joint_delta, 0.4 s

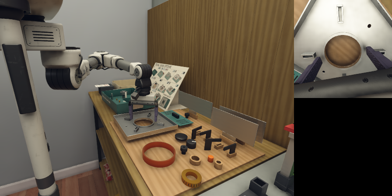R joints -52 97 92 139 87 83 49, 542 -96 900, 0 -1 -100, -70 72 -1, 110. Torso joints 638. Base. Camera 139 -685 1217, 56 78 -29, 81 -58 1

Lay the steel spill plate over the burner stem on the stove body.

R502491525502525490496500 B500500500
